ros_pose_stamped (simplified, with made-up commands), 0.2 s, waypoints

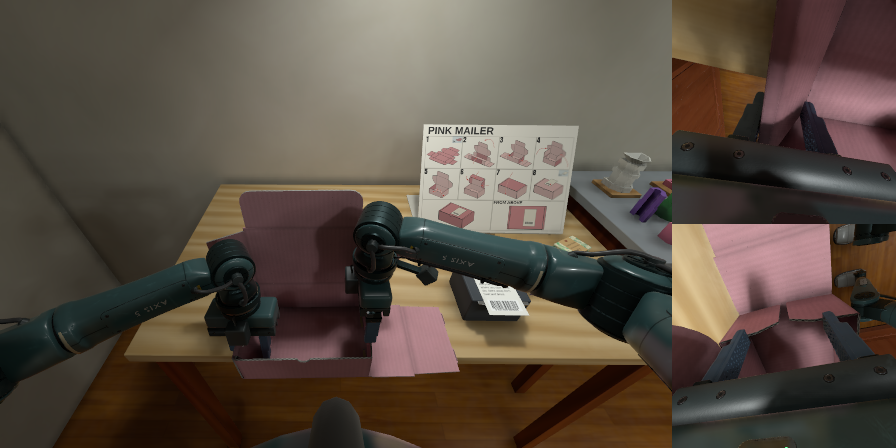R 426 -59 93, -1 0 -100, -100 -1 1, 86. L 378 156 38, -16 -1 -99, 0 -100 1, 41. Base. Head 0 40. Camera 113 0 574, 77 0 -64, 0 -100 0
right_pose: {position: {x: 0.4262, y: -0.0593, z: 0.0932}, orientation: {x: 0.711, y: -0.703, z: -0.003, w: 0.001}}
right_gripper: {position: 0.0858}
left_pose: {position: {x: 0.3780, y: 0.1559, z: 0.0377}, orientation: {x: 0.997, y: -0.001, z: -0.081, w: 0.007}}
left_gripper: {position: 0.0412}
base: {forward: 0.0000, left: 0.0000, turn_left: 0.000}
head: {pan: 0.001, tilt: 0.701}

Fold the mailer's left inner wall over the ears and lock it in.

right_pose: {position: {x: 0.4239, y: -0.0603, z: 0.0842}, orientation: {x: 0.711, y: -0.703, z: -0.004, w: 0.005}}
right_gripper: {position: 0.0864}
left_pose: {position: {x: 0.3791, y: 0.1582, z: 0.0286}, orientation: {x: 0.996, y: -0.001, z: -0.085, w: 0.004}}
left_gripper: {position: 0.0376}
base: {forward: 0.0000, left: 0.0001, turn_left: 0.000}
head: {pan: 0.002, tilt: 0.701}
